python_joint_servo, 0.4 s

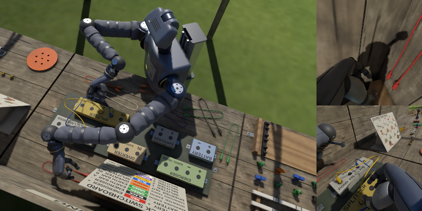R joints 98 17 -85 127 45 -90 145, 450 93 150, 26 64 -73, 94 -35 3, 17, tips 15 25 124, 15 69 125, 6 44 74, -10 40 66, -22 39 59. L joints 96 26 -96 48 44 -109 46, 648 411 106, -51 45 -74, -67 -75 1, 16, tips 15 -25 125, 15 -69 126, 6 -43 74, -10 -41 66, -21 -39 59. Torso joints 582. Base. Camera 393 614 1081, -23 -37 -90, -93 36 9
right.servo_j([1.706, 0.292, -1.482, 2.215, 0.779, -1.579, 2.531])
right.gripper.move(0.017)
right.move_thumb(0.015, 0.025, 0.124)
right.move_index(0.015, 0.069, 0.125)
right.move_middle(0.006, 0.044, 0.074)
right.move_ring(-0.010, 0.040, 0.066)
right.move_little(-0.022, 0.039, 0.059)
left.servo_j([1.673, 0.450, -1.671, 0.838, 0.770, -1.895, 0.795])
left.gripper.move(0.016)
left.move_thumb(0.015, -0.025, 0.125)
left.move_index(0.015, -0.069, 0.126)
left.move_middle(0.006, -0.043, 0.074)
left.move_ring(-0.010, -0.041, 0.066)
left.move_little(-0.021, -0.039, 0.059)
torso.move(0.582)
base.move(0.000, 0.000, 0.000)

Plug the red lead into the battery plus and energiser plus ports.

right.servo_j([1.707, 0.292, -1.478, 2.202, 0.782, -1.572, 2.521])
right.move_little(-0.021, 0.039, 0.060)
left.servo_j([1.585, 0.425, -1.744, 0.671, 0.749, -1.802, 0.763])
left.move_middle(0.006, -0.043, 0.075)
left.move_ring(-0.010, -0.041, 0.065)
torso.move(0.583)
